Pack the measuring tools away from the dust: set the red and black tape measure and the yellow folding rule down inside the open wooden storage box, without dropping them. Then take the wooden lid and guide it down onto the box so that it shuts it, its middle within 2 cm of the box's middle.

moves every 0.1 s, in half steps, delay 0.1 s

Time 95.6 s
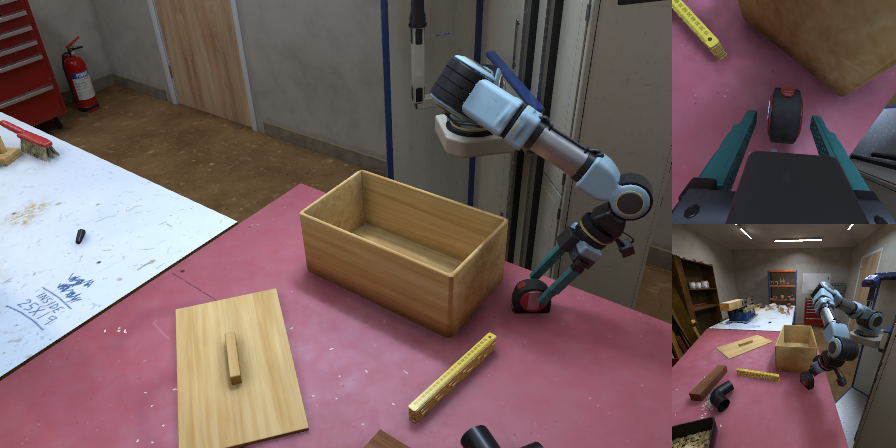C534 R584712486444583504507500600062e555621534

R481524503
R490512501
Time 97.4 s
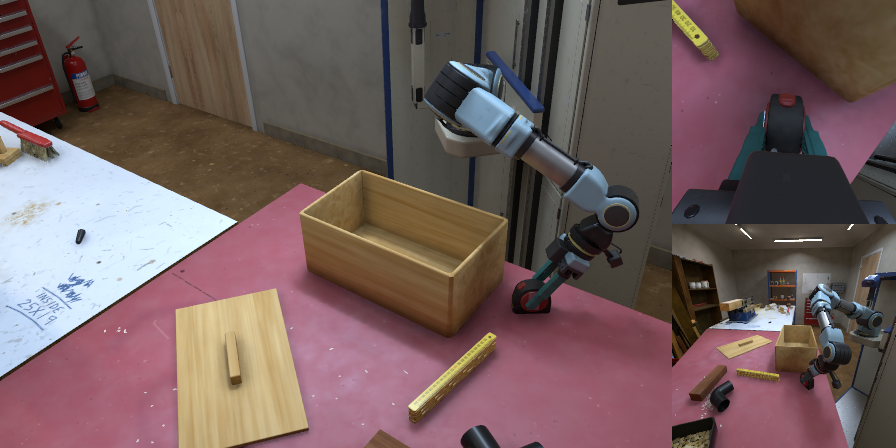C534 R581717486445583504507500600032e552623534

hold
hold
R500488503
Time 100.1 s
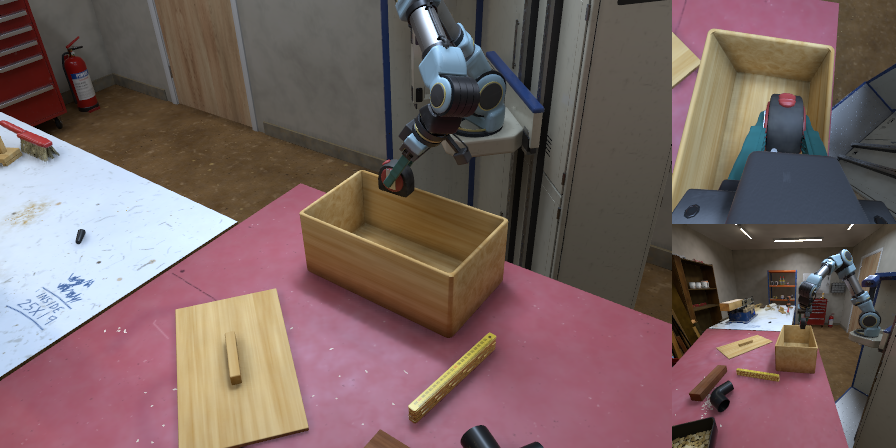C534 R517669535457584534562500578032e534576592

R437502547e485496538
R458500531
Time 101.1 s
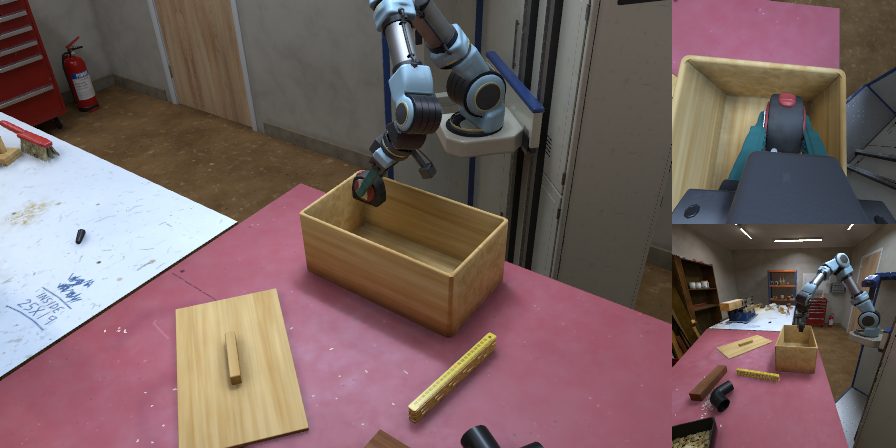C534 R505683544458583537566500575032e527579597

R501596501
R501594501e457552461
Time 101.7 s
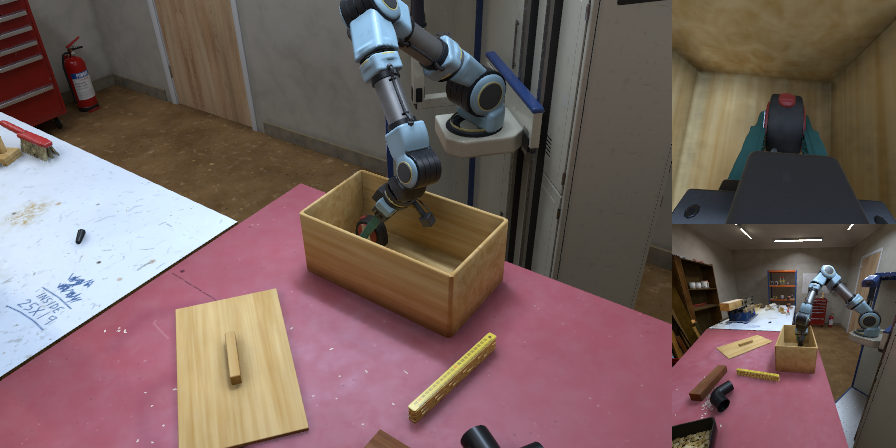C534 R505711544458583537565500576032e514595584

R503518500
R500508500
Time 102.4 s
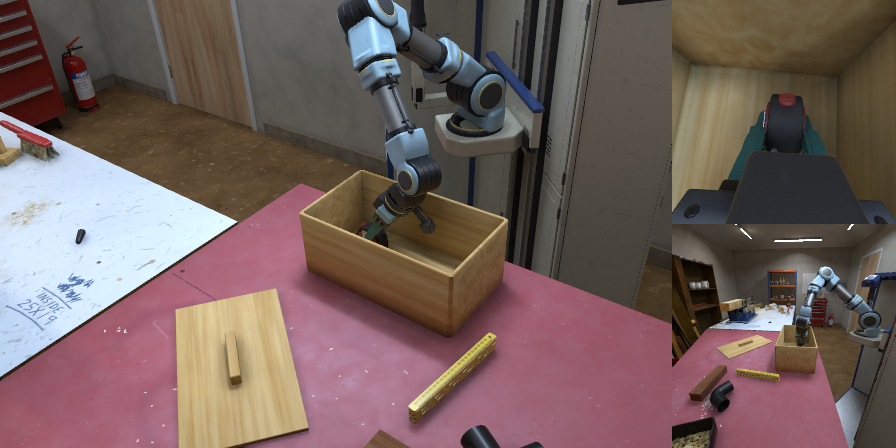C534 R505714544458583536565500576032e513597582

hold
hold
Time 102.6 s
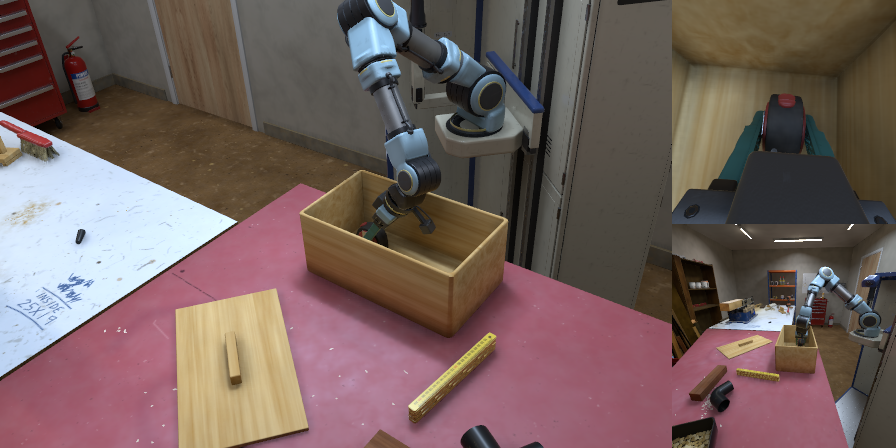C534 R505715544458583536565500576048e513598582

R500494500
R500478500
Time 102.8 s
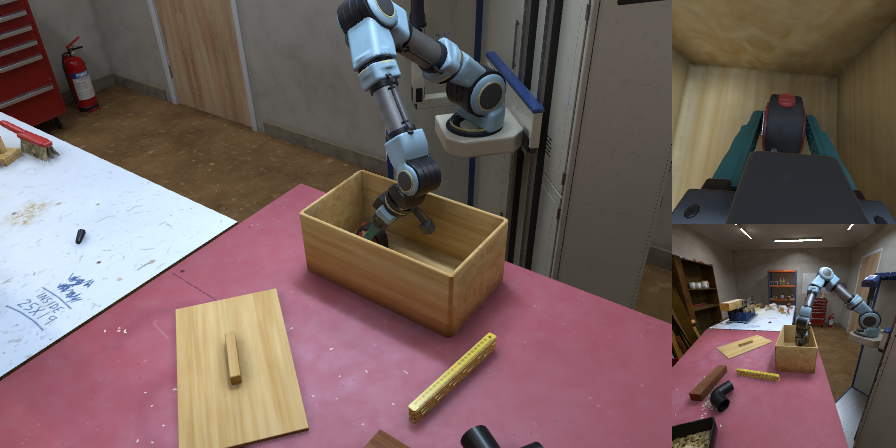C534 R505715544458583536565500576048e513598582

R500456500
R501436499500494500500
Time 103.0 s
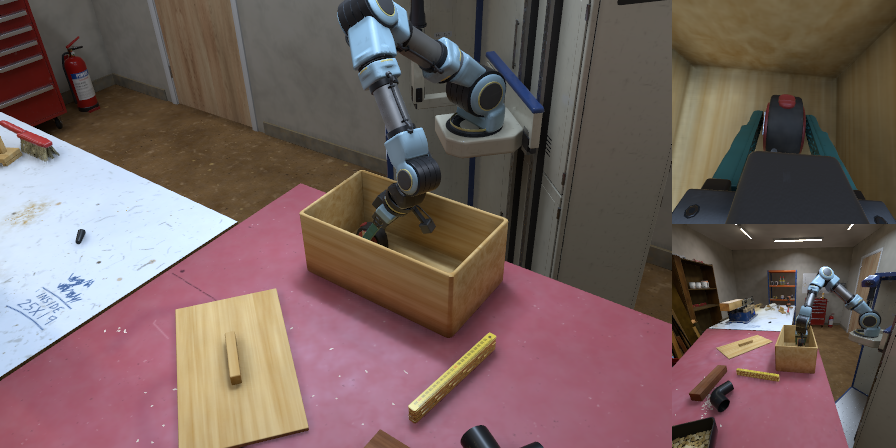C534 R505712544458583536565500576048e514595584

R502422496501488501500
R503410489501482501500e536450537
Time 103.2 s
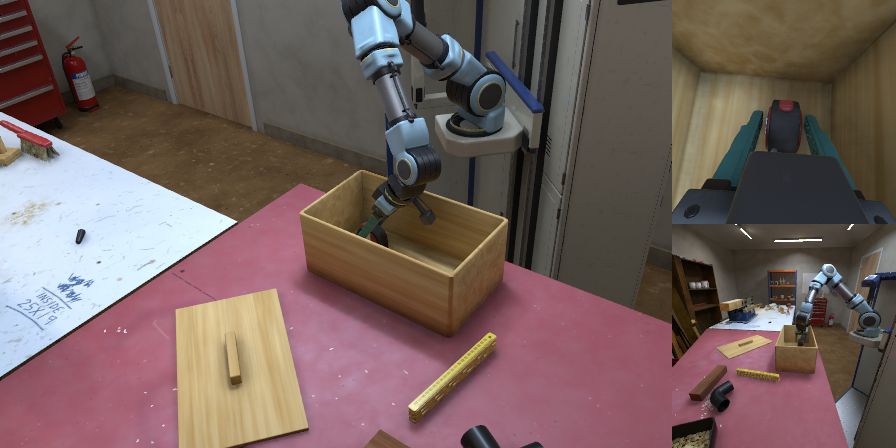C534 R505704544457583535563500578048e518589588

R507402478501478501500e541450539
R510400466501476501500e542454532
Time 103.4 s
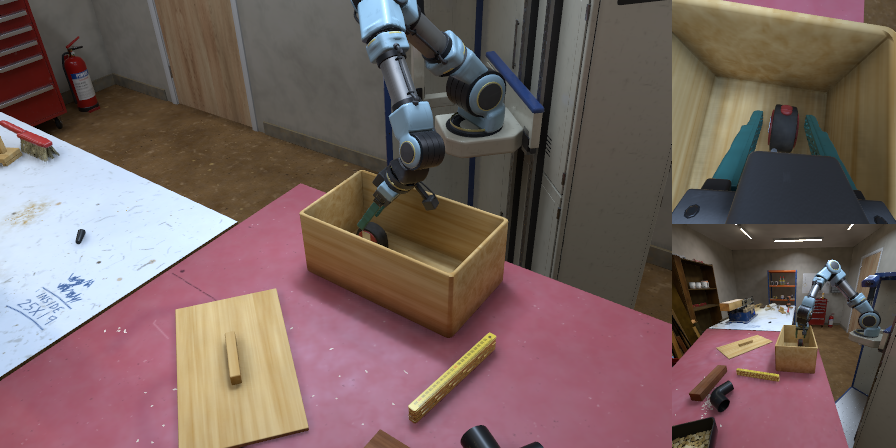C534 R505697543455583533559500581048e520586590

R516404455501474501500
R523414442501470501500
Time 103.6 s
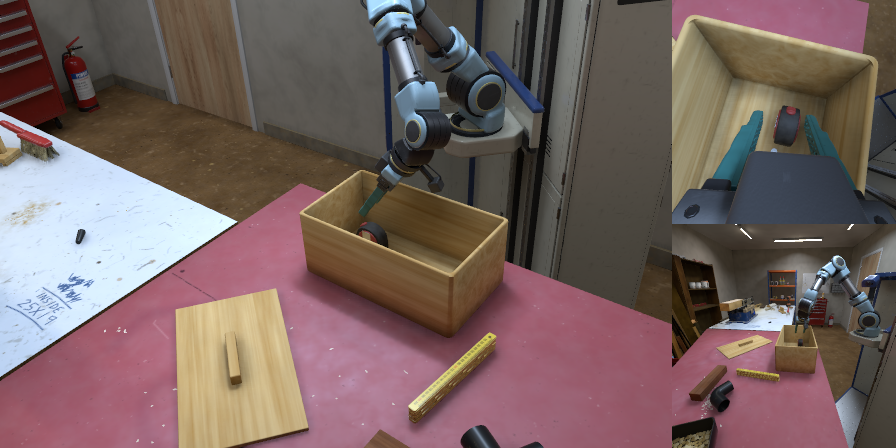C534 R506684538451583528549500587048e527579594

R526424428501468501500
R531438418500468500500
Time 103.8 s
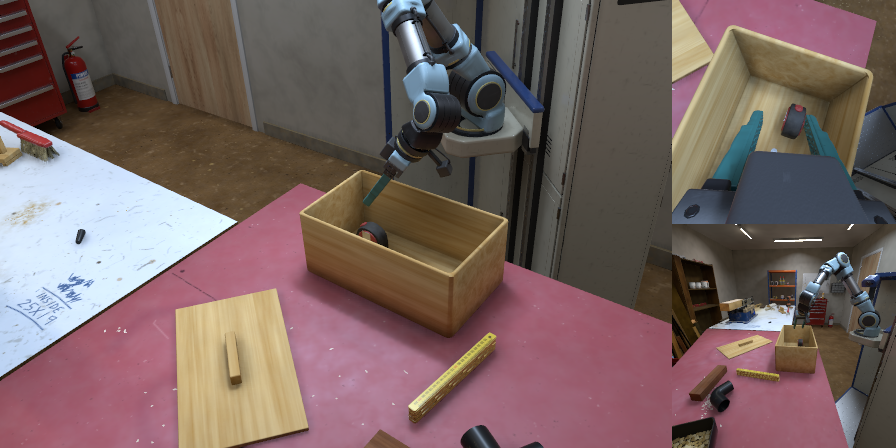C534 R508677533449583524542500591048e529578595

R534450412499468501500
R536464405500466503500
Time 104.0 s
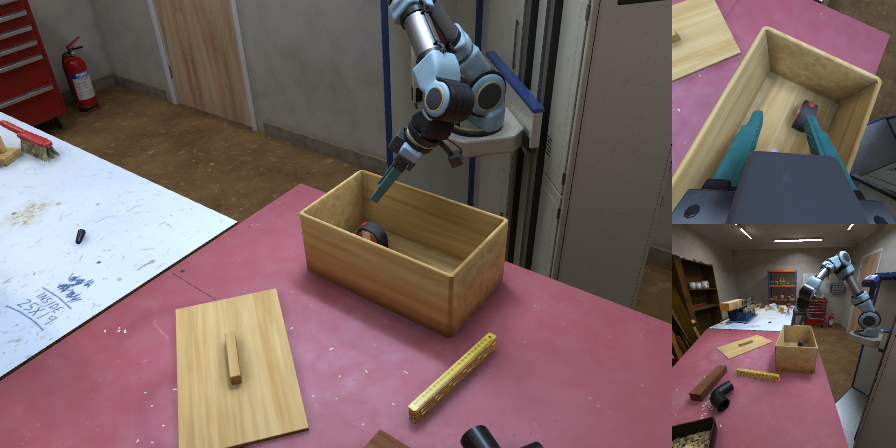C534 R511670524447583518531500595048e531578593

R537474401500466503500
R540484399499464501500
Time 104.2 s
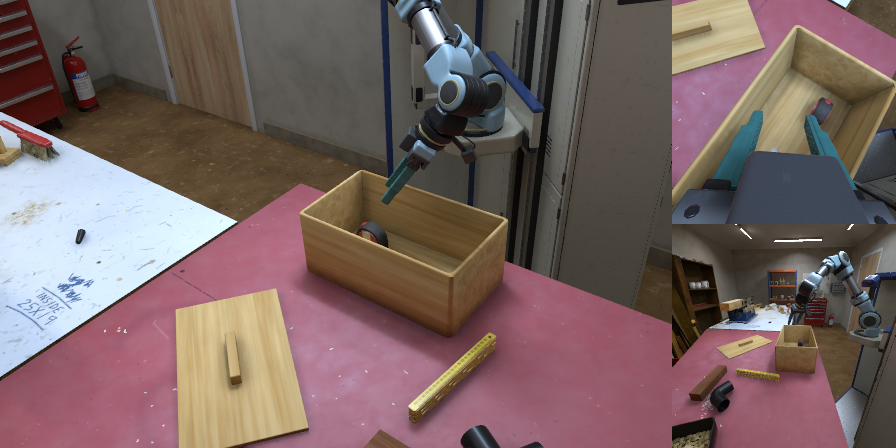C534 R515666514444582511518500598048e532579588

R540490399499464501500e496532445
R540498399499464501500
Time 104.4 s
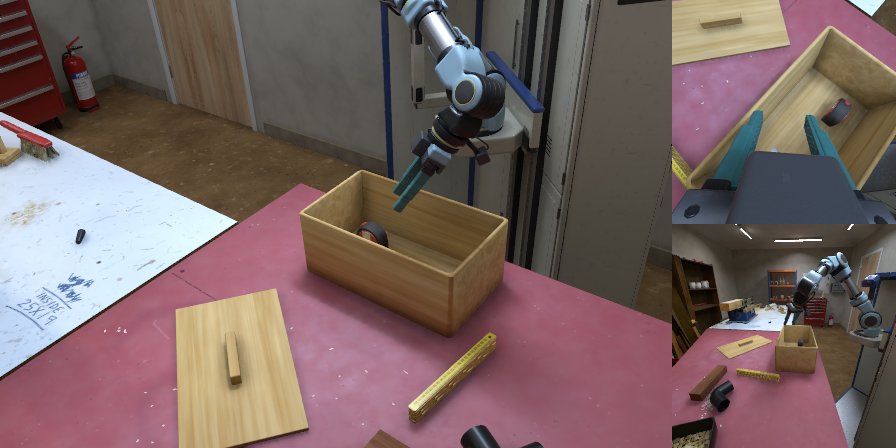C534 R521664500443582501502500600048e532583579

R542504397499464501500
R543510399499464501500
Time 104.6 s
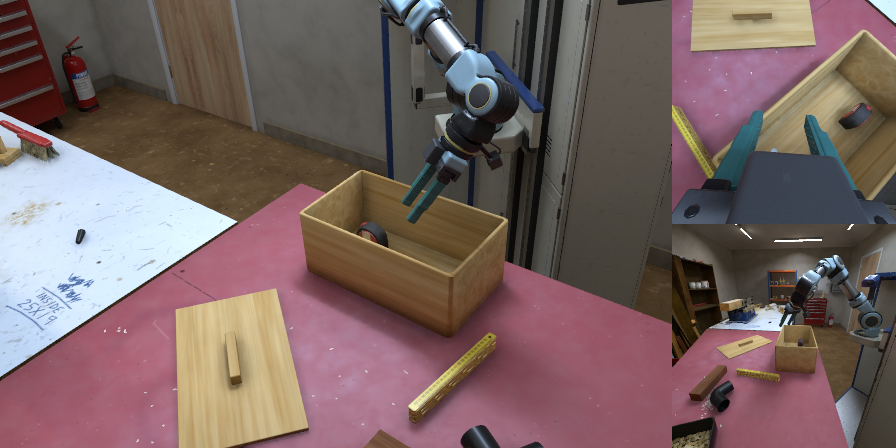C534 R524664492443582496492500600048e532585576

R542518400499464501500
R540528404499466501500
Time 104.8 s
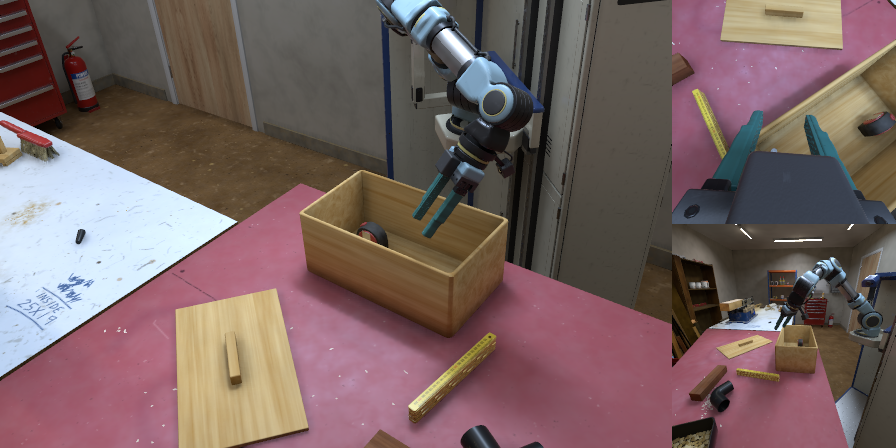C534 R530666478444582486476500597048e533592566

R540536407499466501500
R537550415499468501500
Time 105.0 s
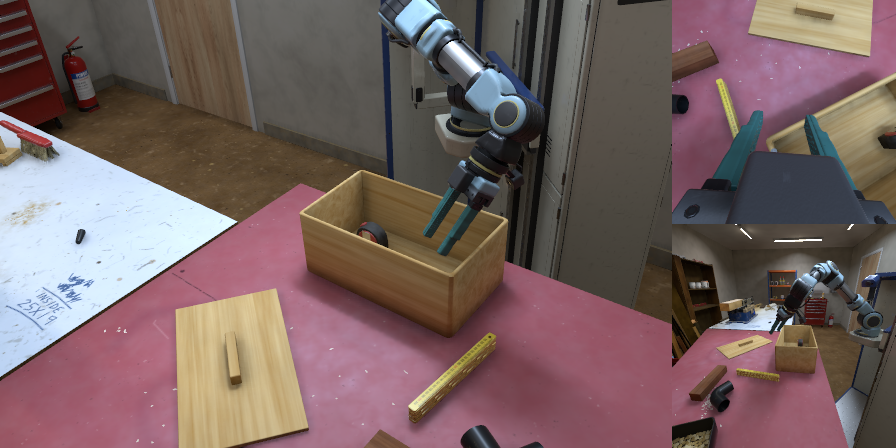C534 R533668470445581481467499594048e534594563

R533564424499468501500
R528578436497470500500
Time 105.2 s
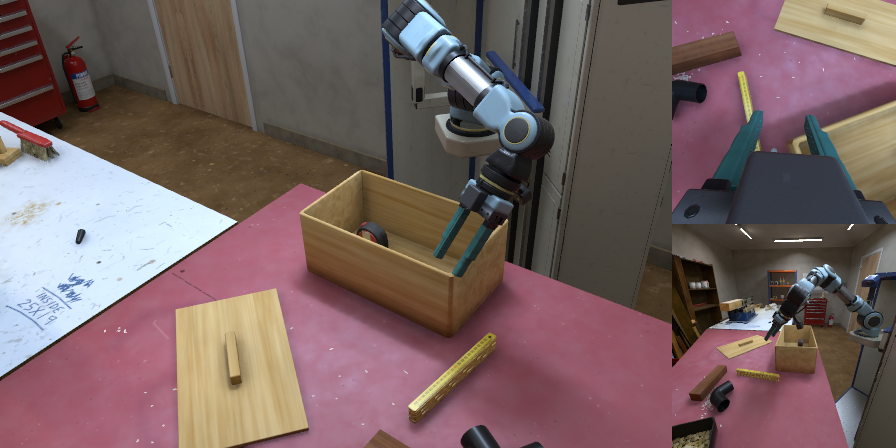C534 R538675459448581473453499588048e535603554

R521588449497474500500
R514596465497476500500e483556472
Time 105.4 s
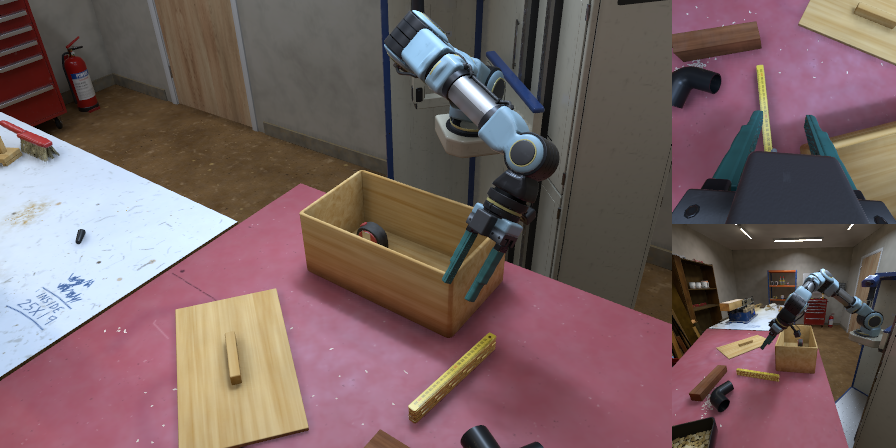C534 R541684452451581467444499583048e534608550

R511598479497478500500e480554478
R506584492497484500500e484542485
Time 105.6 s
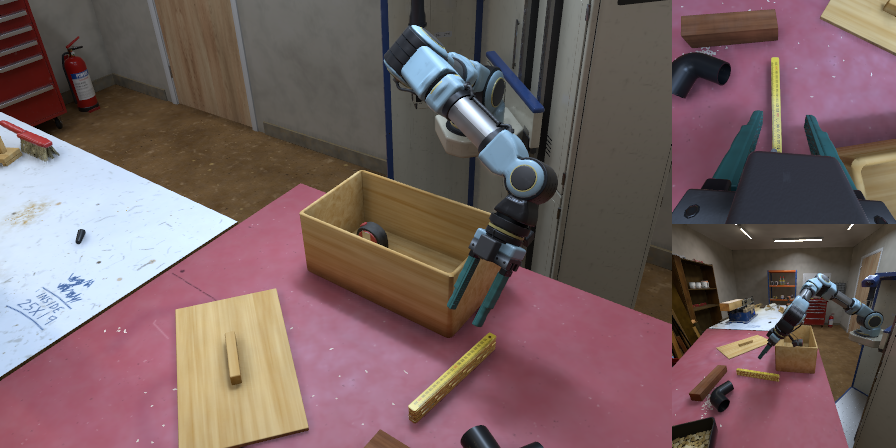C534 R542695448454581463437500578048e532614547

R504564496499490501500e491532487
R501536501500496500500
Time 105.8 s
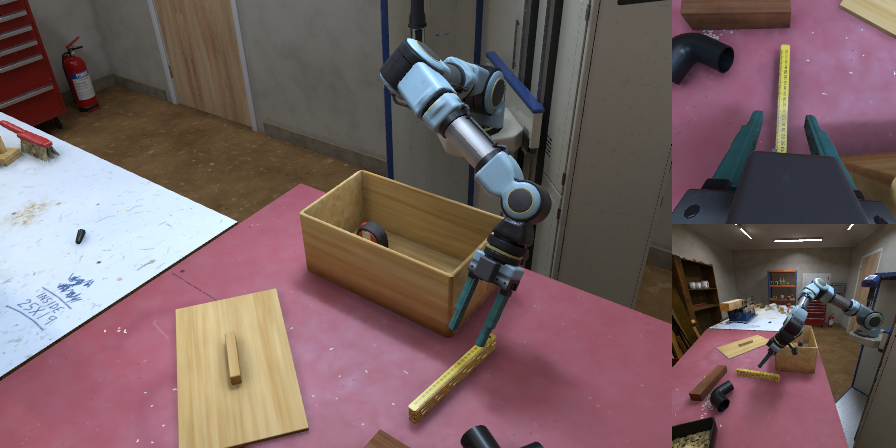C534 R542704448455580460433500574048e531618546

hold
R500498503
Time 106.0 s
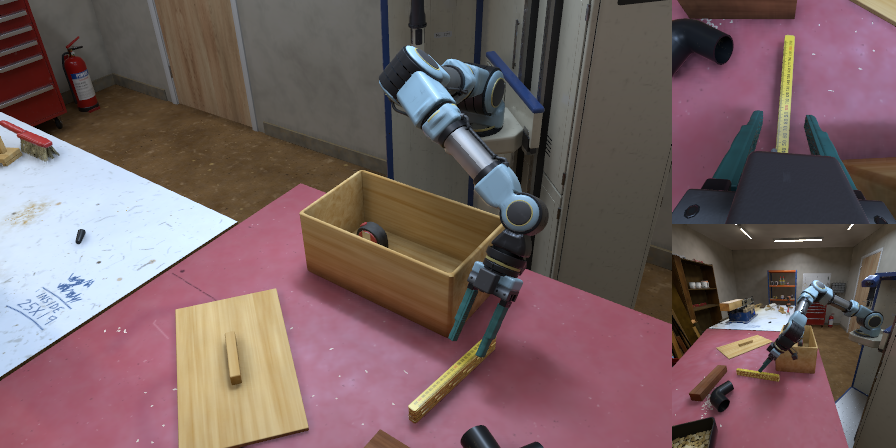C534 R543707448456580460432500574048e531619545

hold
R499500499
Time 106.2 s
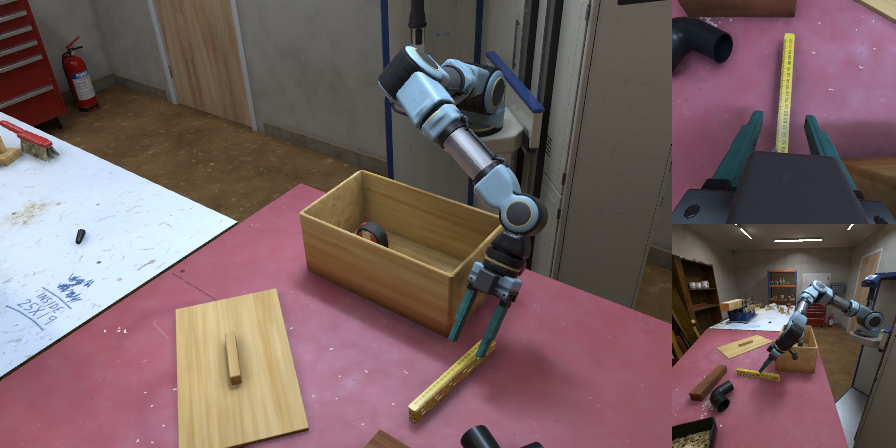C534 R543707448456580460432500574048e531619545

R489516491
R480536483
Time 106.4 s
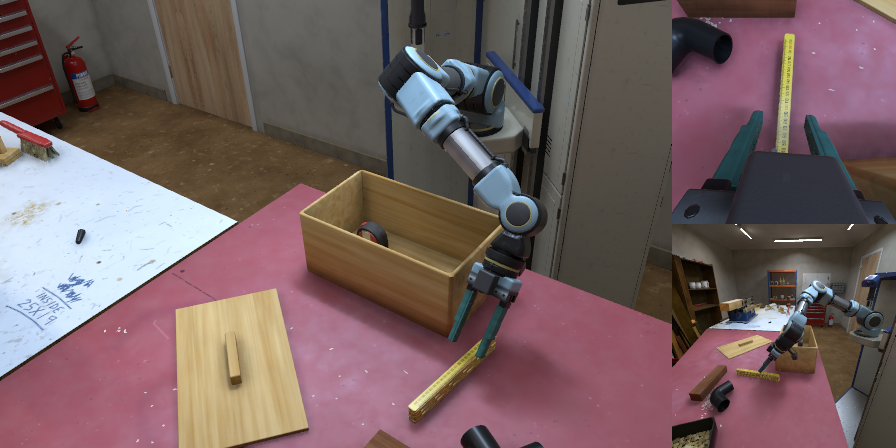C534 R542708447456580460432500574048e531620545

R473548479
R473548476
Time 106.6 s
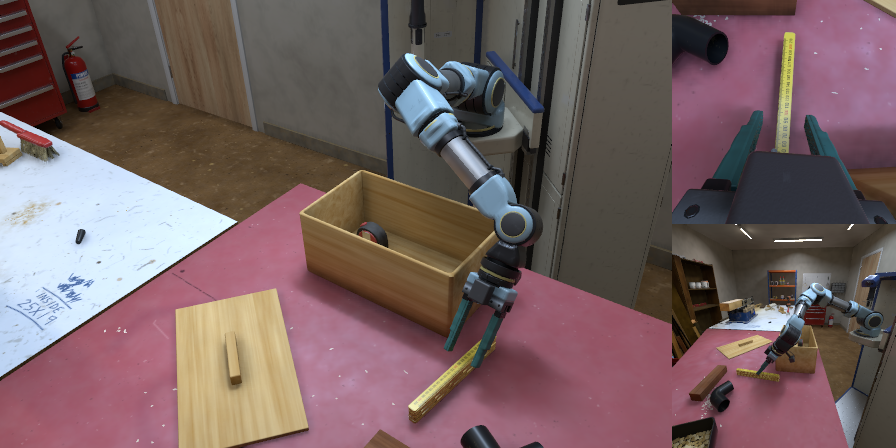C534 R539714444456580460432500574048e530624543

R477538481
R484526488
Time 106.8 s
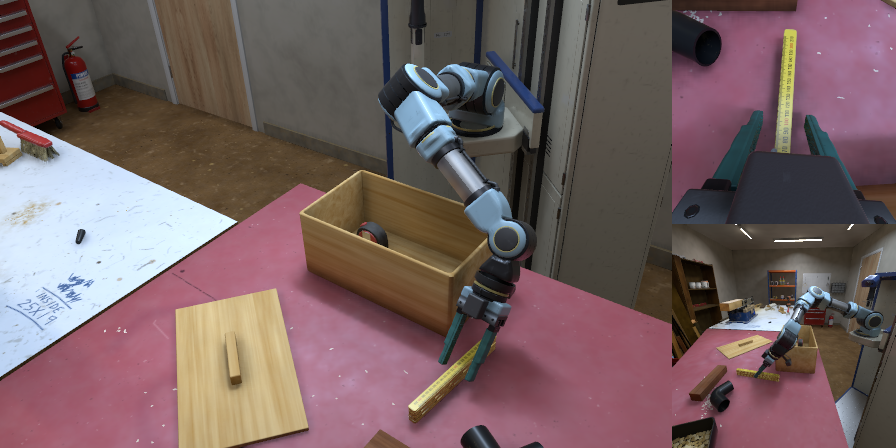C534 R536718442456580460432500574048e530628541

R492512494
hold
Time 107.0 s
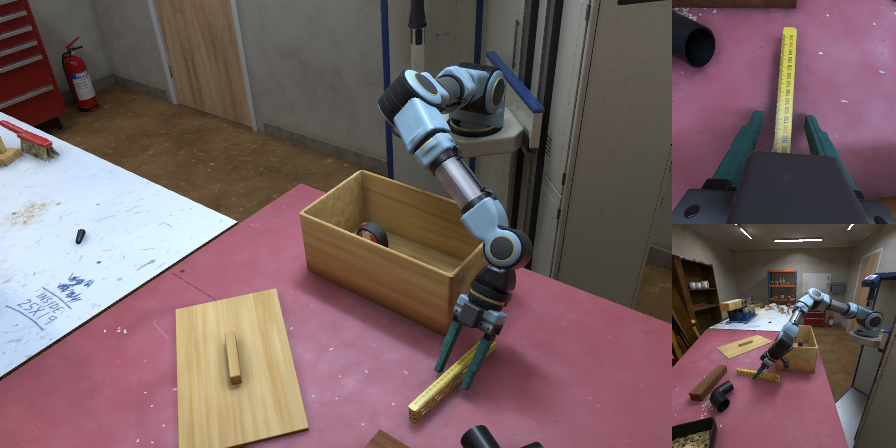C534 R535720441456580460432500574048e530630541

hold
hold
R500498503500498500460
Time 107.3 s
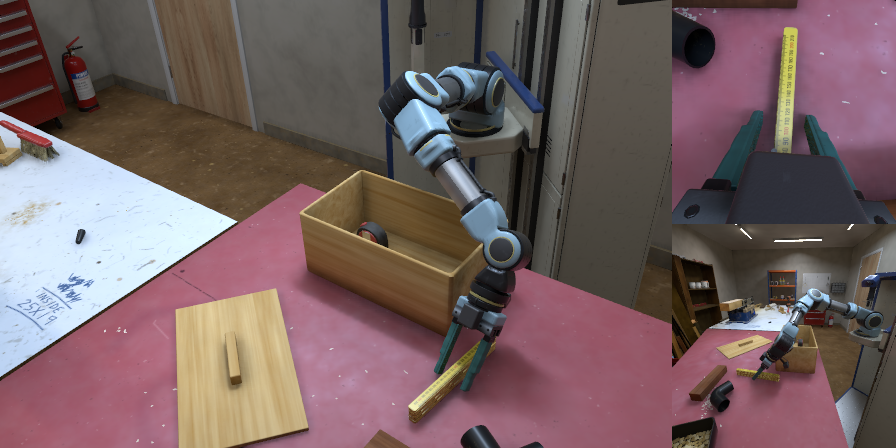C534 R535720441456580460432500574048e530630541

R500498503500498500460
R500498500500500500460
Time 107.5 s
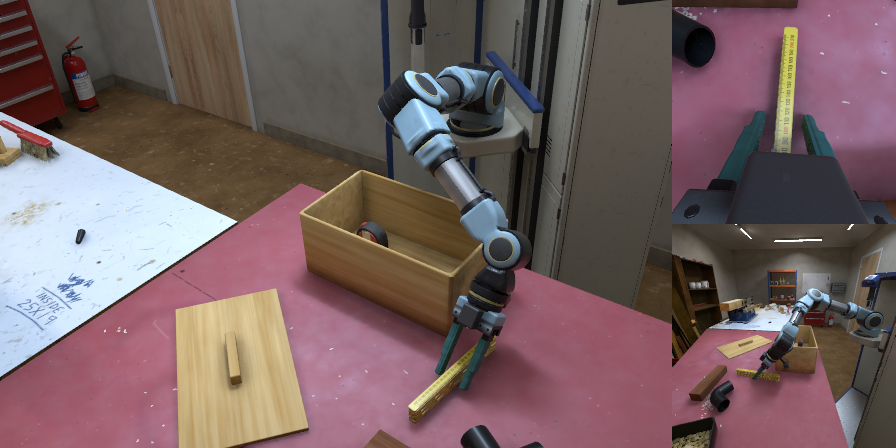C534 R535720441456580460432500573033e530630541

R500498500500500500467
hold
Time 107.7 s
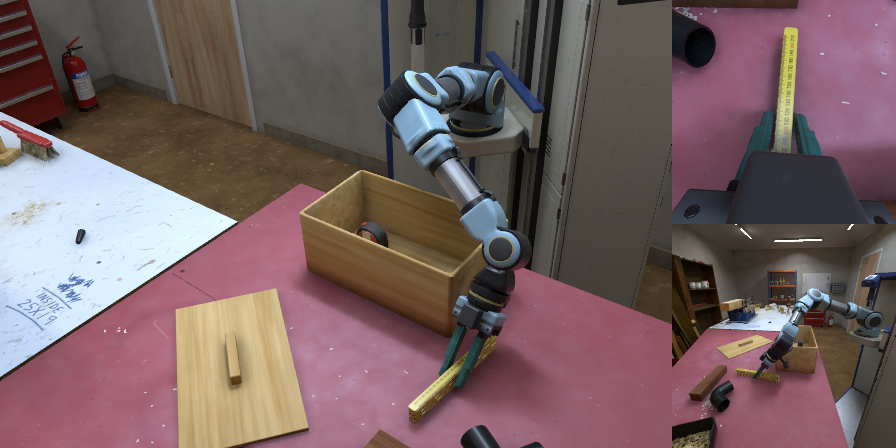C534 R535720441456580460432500573017e530630541

hold
hold
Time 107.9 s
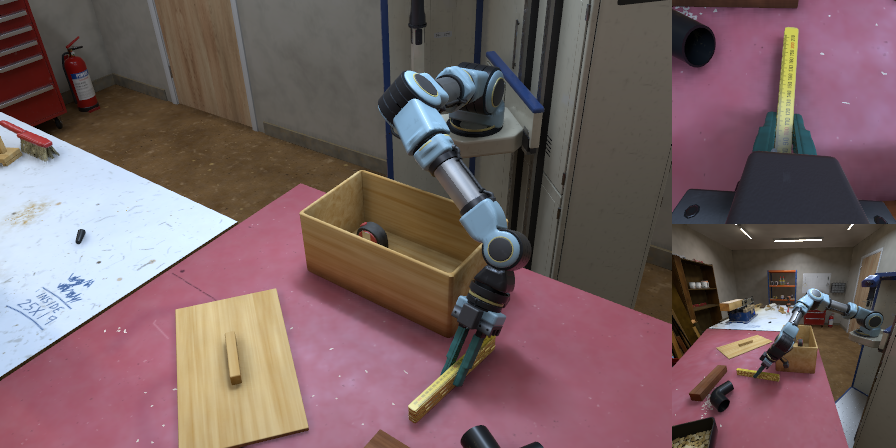C534 R535720441456580460432499573016e530630541

hold
R501486501
R501468501
R500442503500506500500
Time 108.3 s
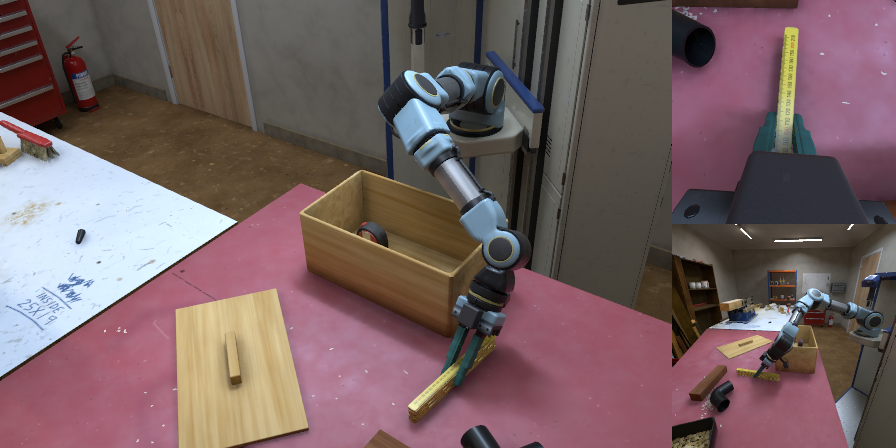C534 R535719441456580460432499573016e530629541

R497418506500516500500
R495404510500526500500
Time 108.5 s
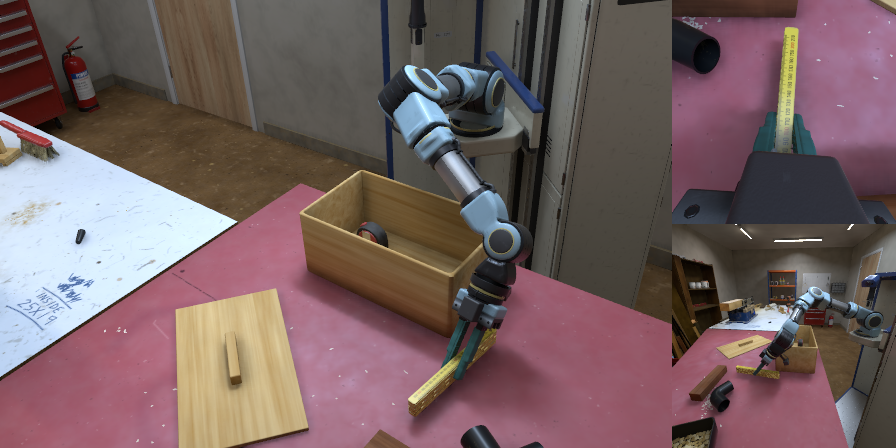C534 R535714441456580460433500574016e530626542

R494400517500532500500
R492404524500534500500e524462505
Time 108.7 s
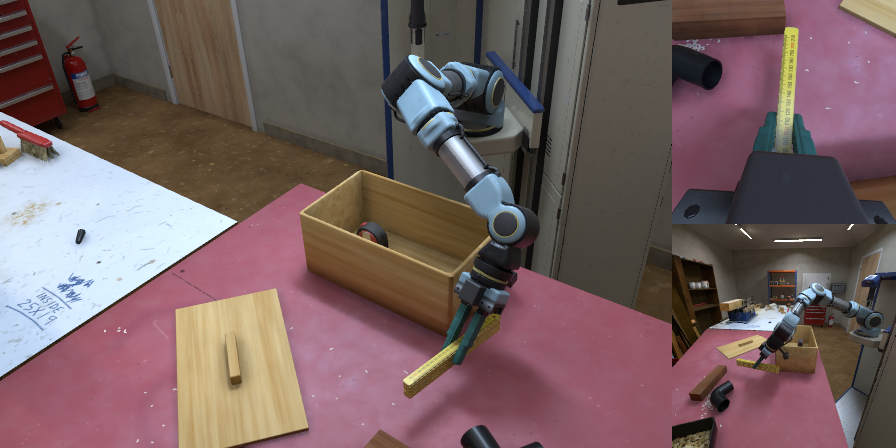C534 R534701442452580466442500582016e534619543

R490410531500536500500e521468505
R485422538501536501500
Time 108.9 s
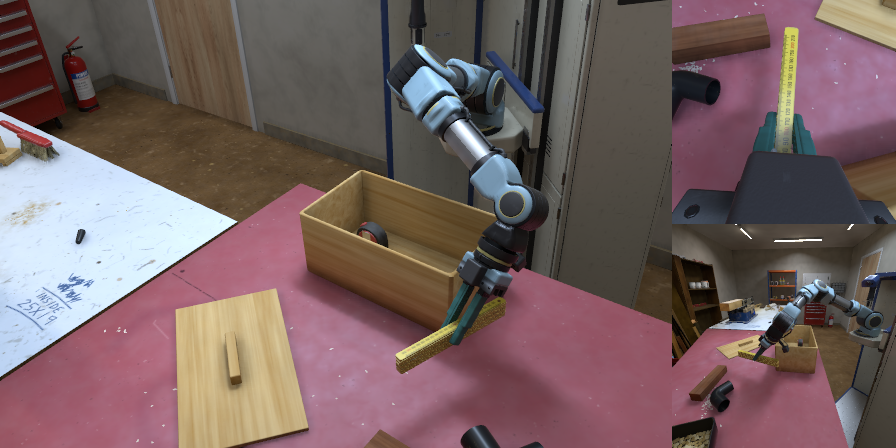C534 R533691445448580472453500588016e536615544

R487428545501536501500
R483436553500538503500
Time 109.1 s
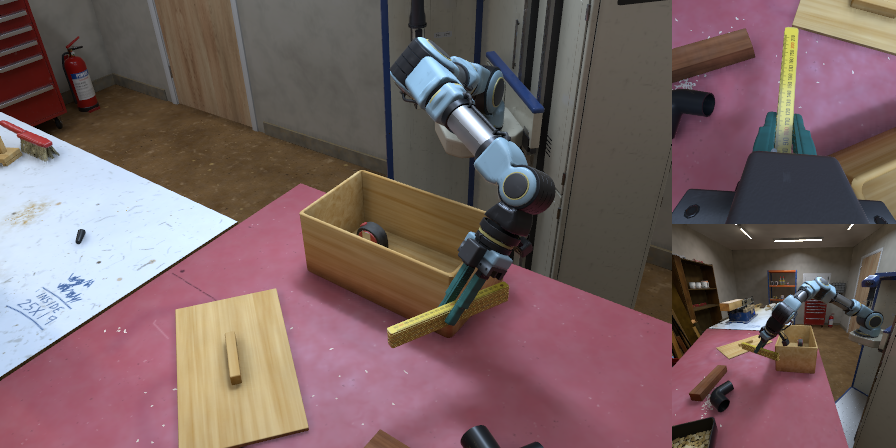C534 R533685448445581478463500593016e537614545

R483444559500538500500
R480454564500536500500
